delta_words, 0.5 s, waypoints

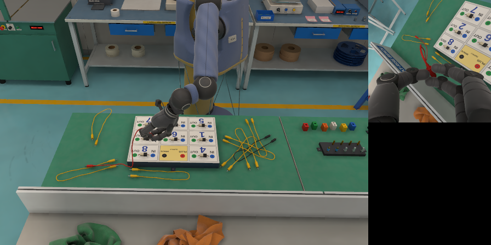R -122 890 856, -47 87 12, 78 35 52, 0, tips 0 -11 158, 15 12 160, -15 1 156. Base. Camera 1194, 1 68 73, 100 -2 0

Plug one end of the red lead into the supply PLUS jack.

R right 70 down 94 away 116 tipaway 11 ccw 10 tipleft 2 open 1t500512492i500483489m500497498 B500500501
